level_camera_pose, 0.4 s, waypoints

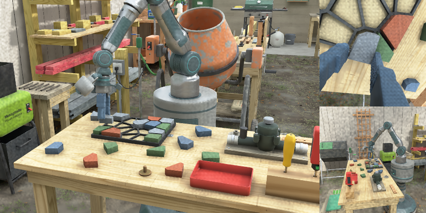R -256 550 1468, -4 97 -22, -20 -22 -95, 46. Base. Camera 625, 0 33 95, 100 1 0
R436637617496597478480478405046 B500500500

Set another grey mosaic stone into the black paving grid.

R436642617496598478480478405037
